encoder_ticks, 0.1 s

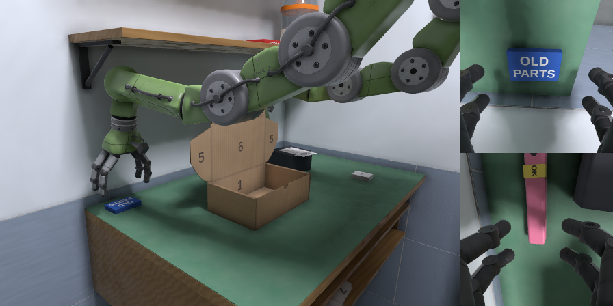R joints 2 21 44 35 139 109 -37, 663 -242 98, 17 -11 -98, -98 -1 -17, 53, tips 18 -34 146, 18 35 146, -18 35 146, -18 -34 147. L joints 8 39 13 46 147 106 51, 693 275 75, 18 1 -98, -5 100 0, 110, tips 18 63 147, 18 -63 147, -18 -63 147, -18 63 147. Torso joints 685. Base. Camera -45 675 366, 65 -72 -26, -74 -67 1
2070,2292,2549,2443,3632,3288,1624,53,18,-34,146,18,35,146,-18,35,146,-18,-34,147,2134,2495,2198,2568,3722,3257,2634,110,18,63,147,18,-63,147,-18,-63,147,-18,63,147,685,0,0,2048

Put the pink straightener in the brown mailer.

2067,2486,2398,2302,3633,3276,1632,53,18,-34,146,18,35,146,-18,35,146,-18,-34,146,2127,2517,2180,2552,3733,3231,2653,110,18,63,147,18,-64,147,-18,-63,147,-18,63,147,685,0,0,2048
